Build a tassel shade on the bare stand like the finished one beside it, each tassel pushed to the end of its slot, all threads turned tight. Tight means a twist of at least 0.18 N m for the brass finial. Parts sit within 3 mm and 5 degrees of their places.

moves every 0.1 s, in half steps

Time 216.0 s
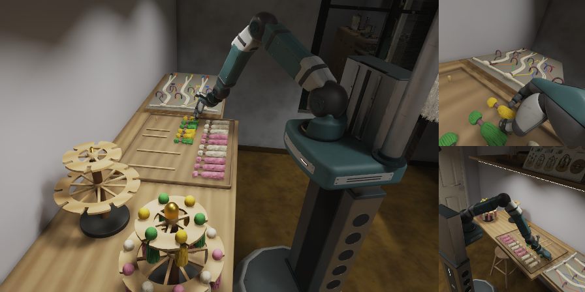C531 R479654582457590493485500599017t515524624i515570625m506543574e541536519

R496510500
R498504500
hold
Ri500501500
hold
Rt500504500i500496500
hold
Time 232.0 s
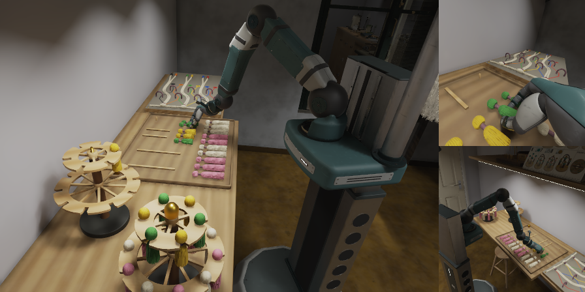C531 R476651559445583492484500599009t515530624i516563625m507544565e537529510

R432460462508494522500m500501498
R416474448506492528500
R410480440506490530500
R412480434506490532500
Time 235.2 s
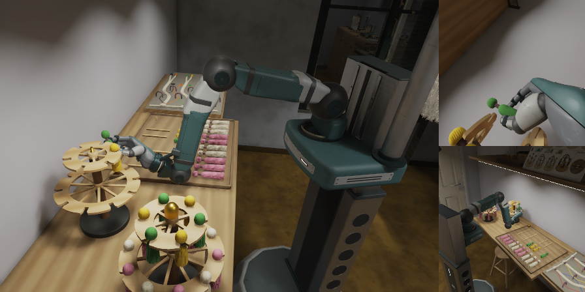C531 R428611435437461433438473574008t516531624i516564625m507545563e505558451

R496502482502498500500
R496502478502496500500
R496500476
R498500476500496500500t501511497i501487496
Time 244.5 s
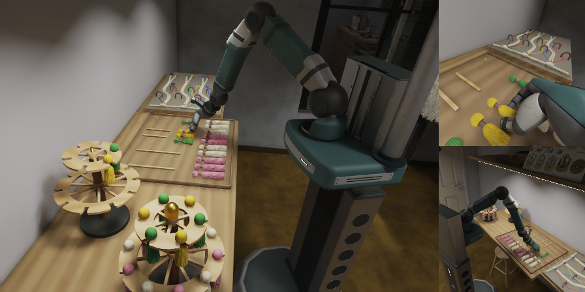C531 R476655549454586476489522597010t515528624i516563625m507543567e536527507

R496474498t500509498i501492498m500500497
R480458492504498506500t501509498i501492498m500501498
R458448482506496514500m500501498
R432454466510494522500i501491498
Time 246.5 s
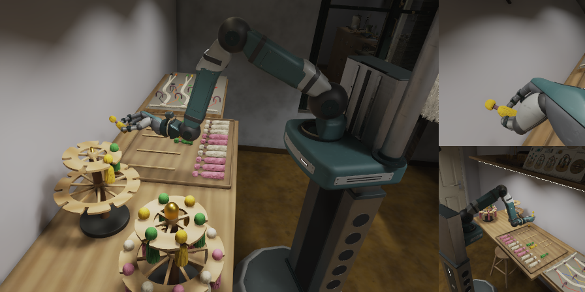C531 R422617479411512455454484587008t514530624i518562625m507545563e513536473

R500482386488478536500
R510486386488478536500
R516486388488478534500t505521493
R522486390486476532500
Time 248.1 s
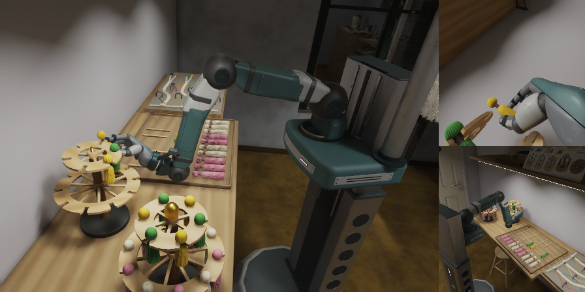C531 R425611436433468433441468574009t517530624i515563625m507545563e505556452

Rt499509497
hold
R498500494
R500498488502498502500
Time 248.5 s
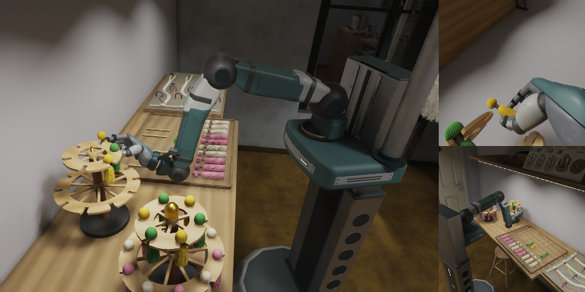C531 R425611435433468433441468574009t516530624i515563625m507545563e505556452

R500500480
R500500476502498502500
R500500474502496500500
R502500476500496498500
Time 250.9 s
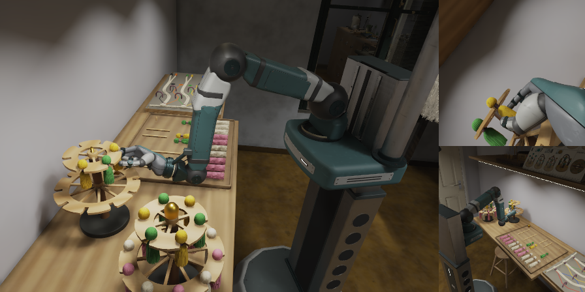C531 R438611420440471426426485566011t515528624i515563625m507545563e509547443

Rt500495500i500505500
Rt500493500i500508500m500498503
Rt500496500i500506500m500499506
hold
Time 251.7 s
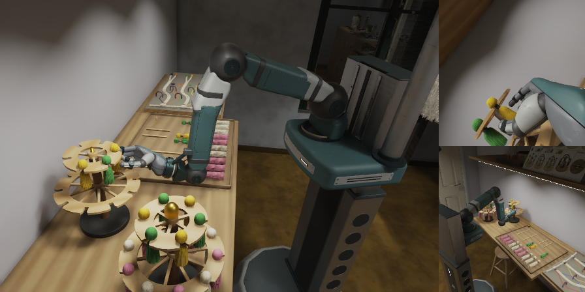C531 R438611420440471426426485566020t515522624i515572625m506543573e509547443

R508504508
R514508522500504498500m500500501
R518514544502508496500
R514518562504512494500
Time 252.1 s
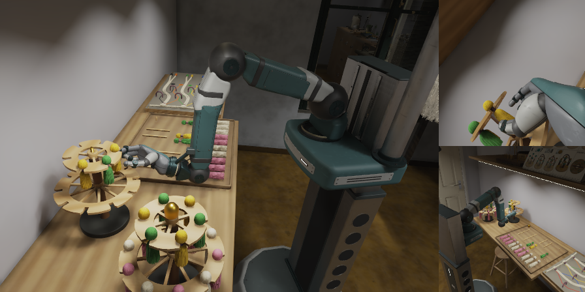C531 R440613424437472427428486568020t515522624i515572625m506543574e509547445

R494522578508518488500
R472522590514522482500
R460520598516522478500
R460518602516522478500
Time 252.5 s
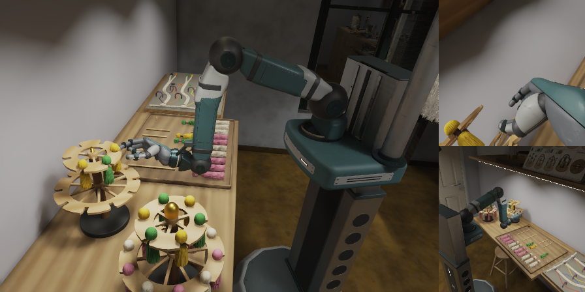C531 R436618442425486435436487576020t515522624i515572625m506543574e508545455

R464520604514522476500
R470522606514522474500
R476520608514522474500
R484520610514520474500
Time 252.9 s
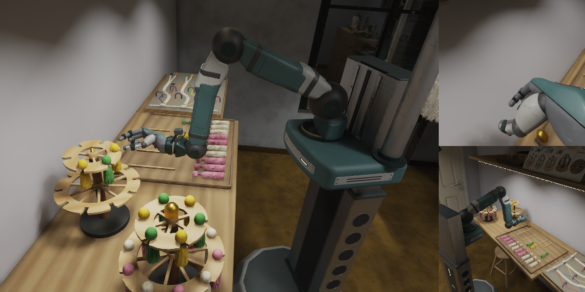C531 R429623463416506446446489584020t515522624i515572625m506543574e510541466

R490520612512520474500
R496522612510520474500
R502522612508518474500
R508520610508518474500
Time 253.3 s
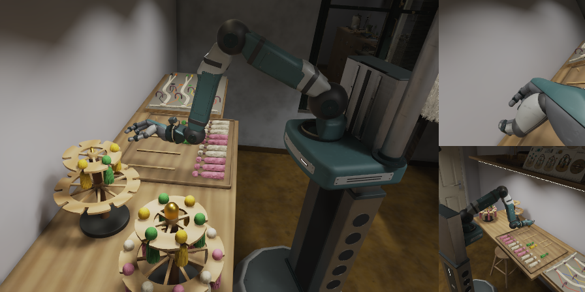C531 R427628486412525459456492589020t515522624i515572625m506543574e513537476

R514520610508516472500
R520520610508516472500
R526520610506516472500
R532518608504516472500
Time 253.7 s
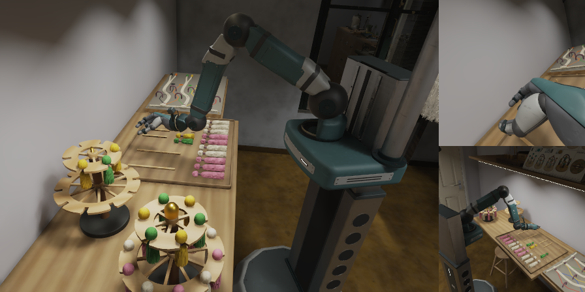C531 R431633508415544471465495594020t515522624i515572625m506543574e518533486

R538518606502514472500
R544518604502514472500
R548516602502514472500
R554514600500514472500
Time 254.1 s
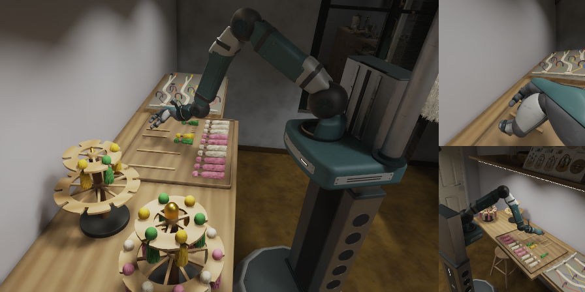C531 R440638530423560480474500597020t515522624i515572625m506543574e524530494

R560516598498512472500
R564514594498512474500
R570512590496512474500
R576510586494512474500
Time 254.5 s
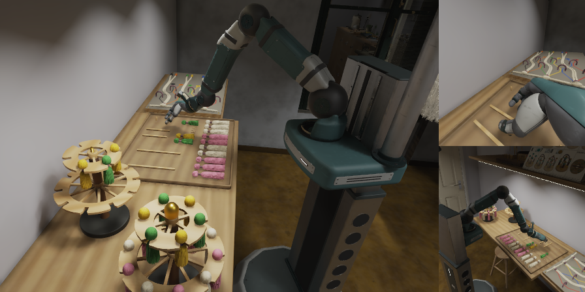C531 R453641549434573484483506598020t515522624i515572625m506543574e531528502

R580510584494510474500
R582508580492510474500
R588506576490510474500
R588504568490508476500
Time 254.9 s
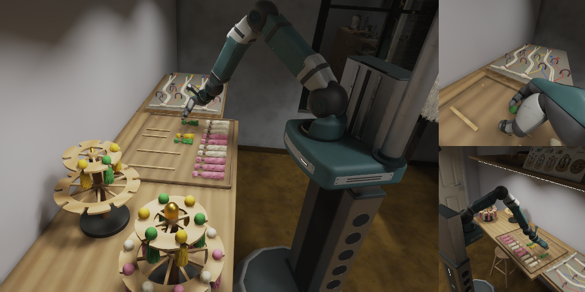C531 R470644565447583484492514599020t515522624i515572625m506543574e539526509

R576502554492506480500
R558500538494504486500
R532500522496502492500
hold
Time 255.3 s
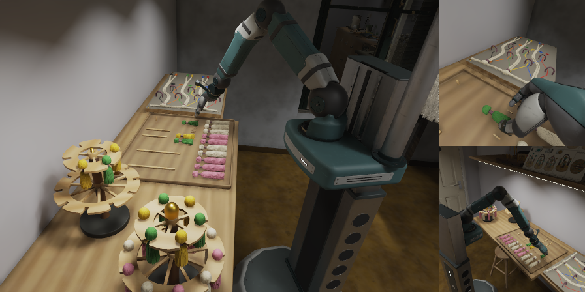C531 R482644573455588482497519598020t515522624i515572625m506543574e544524512

hold
hold
R498510498
R492524496500498500500
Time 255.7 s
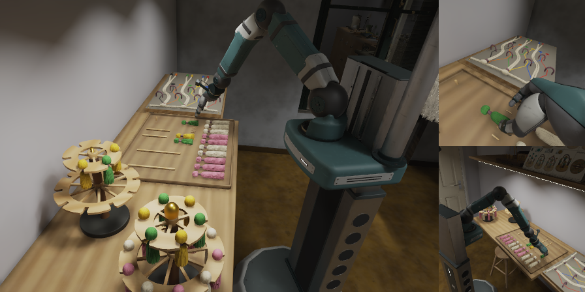C531 R482645573456588482497519598020t515522624i515572625m506543574e544525513

R486536494
R484540494500496500500
R486536494
R488528494
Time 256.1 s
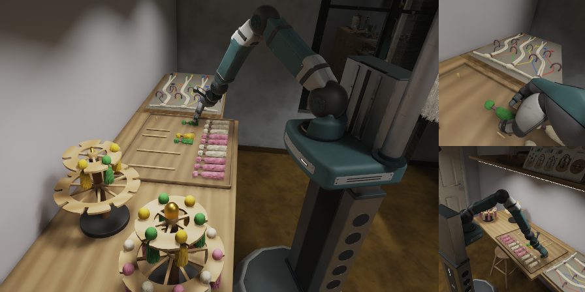C531 R479652572456588481495519598020t515522624i515572625m506543574e540530515

R492520496500498500500
R494512498
R498506500
hold
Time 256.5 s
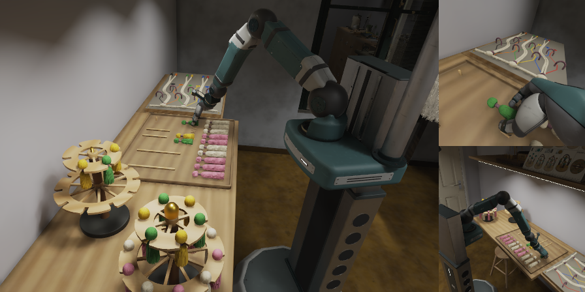C531 R478655571456588481494519598020t515522624i516571625m506543574e539533515

hold
Rt500505500i499496500
hold
hold
Rt500504500i500495500
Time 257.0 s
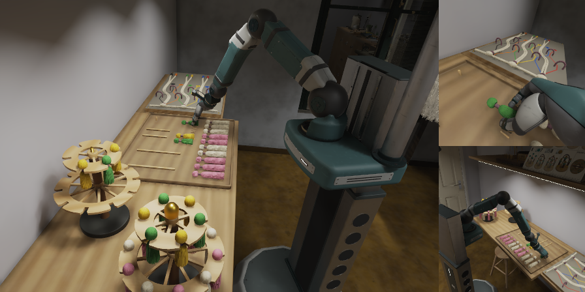C531 R478655572456588481494519598014t515527624i515568625m506543574e539533515

Rt500504500i500495500
Ri500495500
Rt500499500i500499500
Rt501504499i501495499m500500499
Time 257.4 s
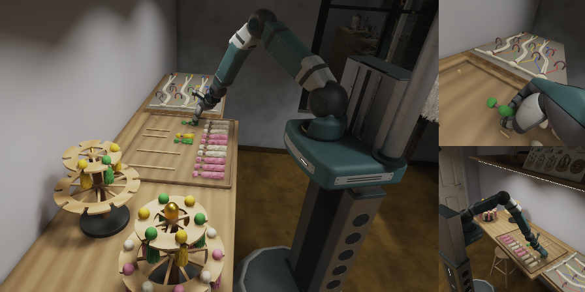C531 R478655571456588481494519598011t515529624i515565626m506543574e539533515

Rt501509497i502491497m500500497
Rt501513496i502488496
Rt501510497i501491497m500500497
Rt500506499i500494499m500500497
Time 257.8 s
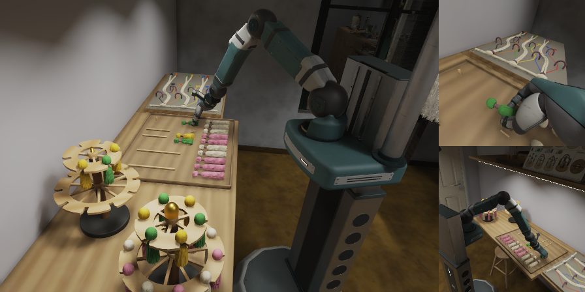C531 R478655571457588480494519598008t515530624i516563625m506544571e539533515

Rt500504499i500496499m500500497
Rm500500497
Rm500500497
R500494500t501508498i501492498m500500497
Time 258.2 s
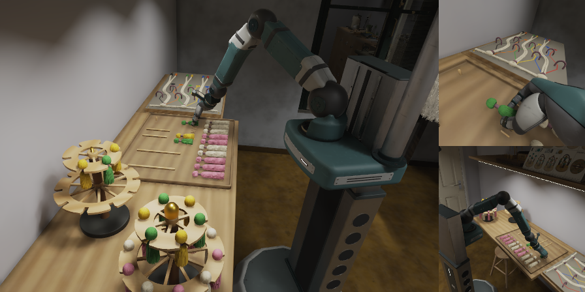C531 R478655571457588480494519598009t515529624i516564625m506544567e539533515

R498482498t501509498i501491498m500500497
R488468492502500504500m500500497
R468456482504498508500t501509498m500501498
R442458468508496514500m500501498
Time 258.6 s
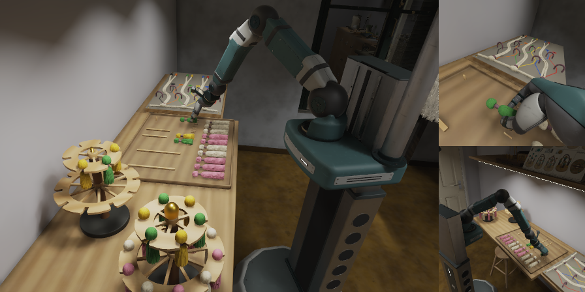C531 R475649570454587481494518598009t515530624i515564625m506544564e539529513

R420472454512494522500
R410484442512492526500t501510498i502490497
R408488434510492528500
R412484428508490528500t501512497i502487496
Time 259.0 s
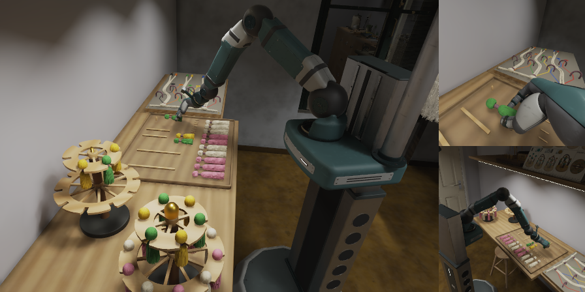C531 R457644559441579485486508599009t515530624i516563625m506545563e533530507

R418482422508490530500t501515495i501485495
R422480418506490530500t502517494i502483494
R426480414504490530500t502519494i503481493
R430478412504488530500t502516495i503483494
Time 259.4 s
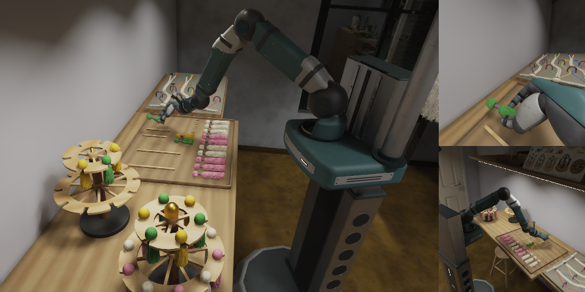C531 R441640543427566484478500598008t515531624i515563625m506545563e526532500

R436476408502488532500t502518494i503481493
R442476404500488532500t502520493i503479492
R448474402500486530500
R454474400500486530500
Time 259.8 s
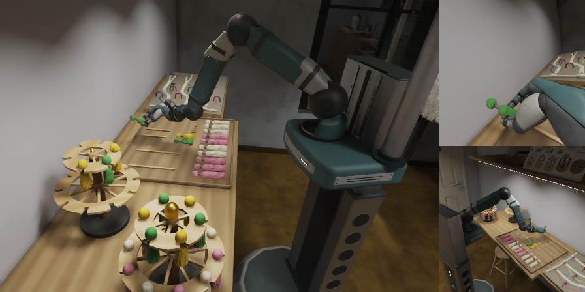C531 R428634524416550478470493595008t515531624i515563625m506545563e520535492

R460472398498486530500
R466472396496486530500
R472470394494484530500
R478472392494484530500
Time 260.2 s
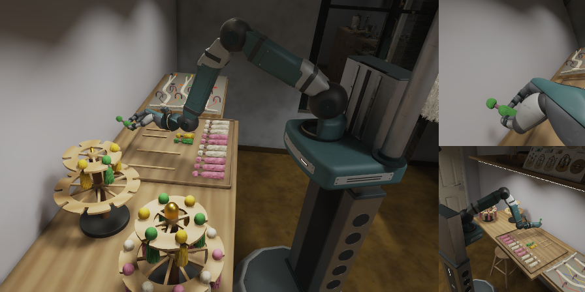C531 R421627503410530467463488592008t515531624i515563625m506545563e515538483

R482472392492482530500
R488472390492482530500
R496472390490482530500
R504472390490480530500
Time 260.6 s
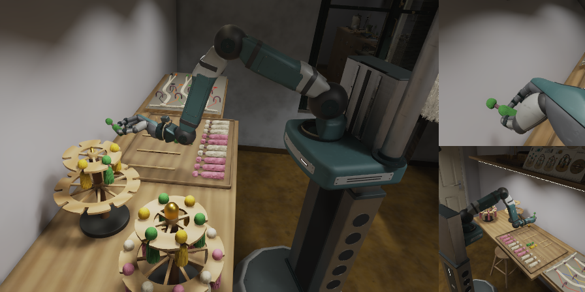C531 R419621480411509455454485588008t515531624i515563625m506545563e511541473

R508470390490480528500
R514472392488480528500
R520472392486478528500
R526474392486478526500
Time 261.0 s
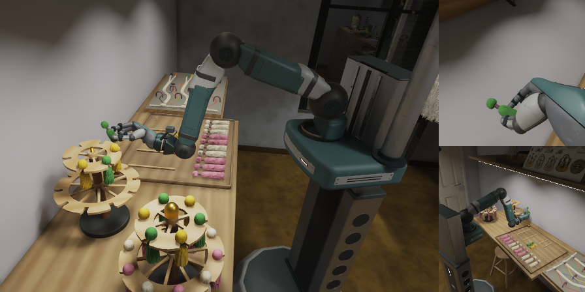C531 R422614458419488443446482582008t515531624i515563625m506545563e508545463

R530476394488478524500
R526482404490480520500
R514490422492484512500
R504498448496490506500t501517495i503482494
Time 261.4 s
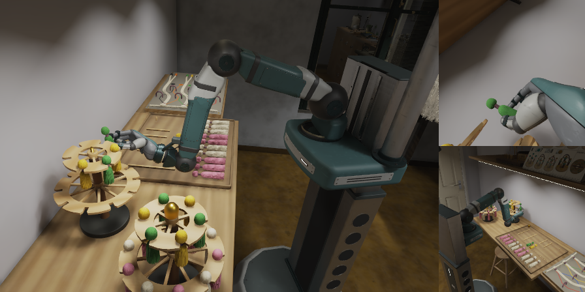C531 R427609439430473434437480575008t515531624i515563625m506545563e507548454

R500500474t501510497i502489496
R500500492500498500500t501508498i502491497
hold
hold
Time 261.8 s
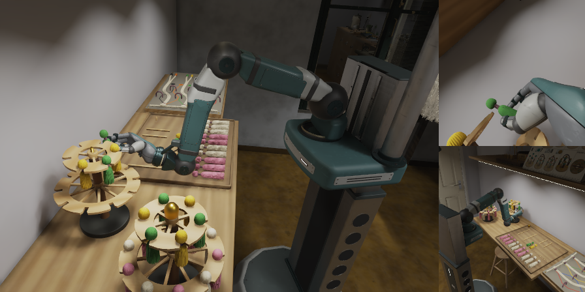C531 R427609435432472433436480574009t515530624i516563625m506545563e507548452

R500500494500498502500i501491498
R498500488498496502500
R498502482498496502500
R498502478498496502500
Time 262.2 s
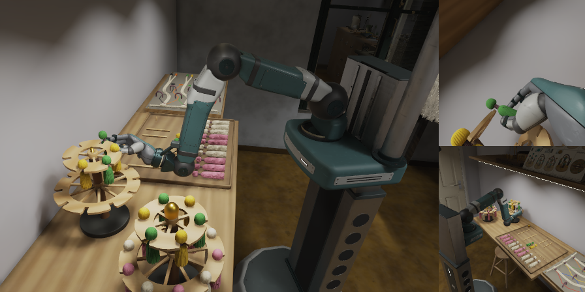C531 R427610433433471432434480573009t515530624i516564625m506545563e507549451

R498502476498496500500
R498502476500496500500
R498502478500496498500
R500502478500496498500
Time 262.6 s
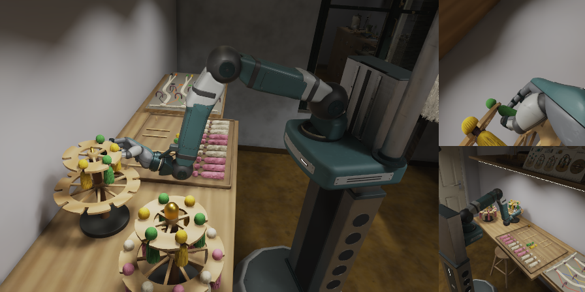C531 R427610428435471430432480571009t515530624i516564625m506545563e507550448

R512500484498496496500
R524500490498496494500
R528498492496496490500
R528498488496494490500
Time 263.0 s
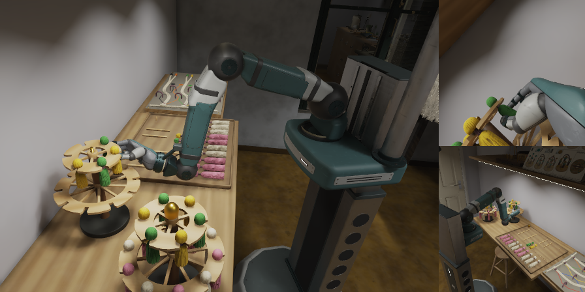C531 R430610426436472428430484569009t516530624i516564625m506545563e508547447

R526500484494494490500
R524500482494494490500
R522500480492492490500
R520500480490492492500
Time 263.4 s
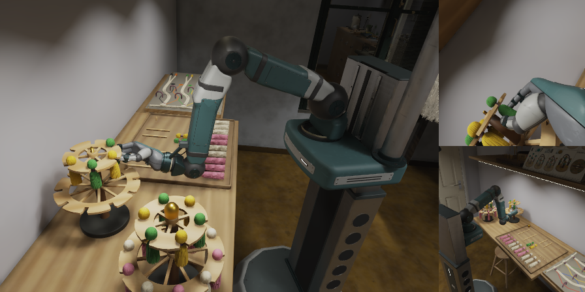C531 R436610423437473427426493566009t516530624i516564625m506545563e510543445

R514502480492494494500
R510502484496494496500
hold
hold
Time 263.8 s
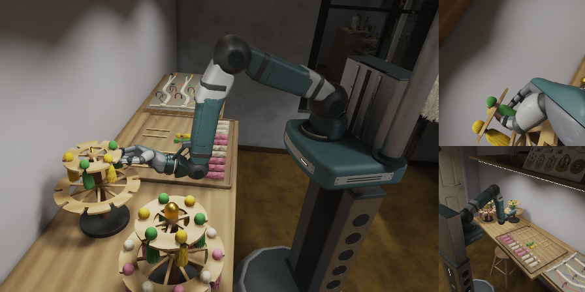C531 R438610420439472426423498564009t515530624i516564625m506545563e511542443

hold
R500500498500500500500t501506498i501493498
Rt500502499i500498499
R500500500t500499500i500501500
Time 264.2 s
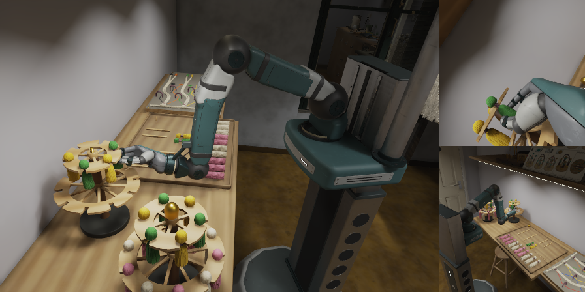C531 R438610419439472426423498564010t515530624i516564625m506545563e511542443

Rt500497500i500503500
Rt500495500i500505500
Rt500493500i500507500m500499505
Rt500495500i500505500m500498507
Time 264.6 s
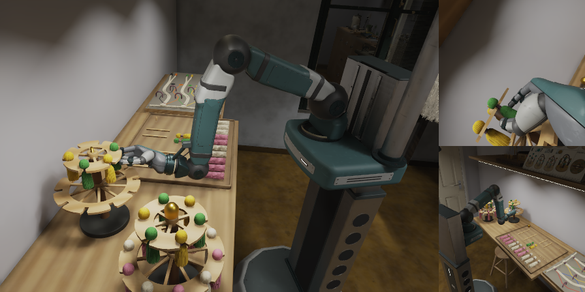C531 R438610419439472426423498564017t515525624i515569625m506544564e511542443

Rm500498508
Rm500500506
Rm500501505
hold
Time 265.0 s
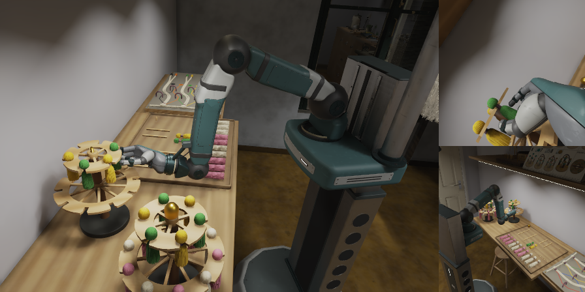C531 R438610419439472426423498564020t515522624i516572625m506543572e511542443

hold
R508502510
R514506522500504498500
R520514542502508496500
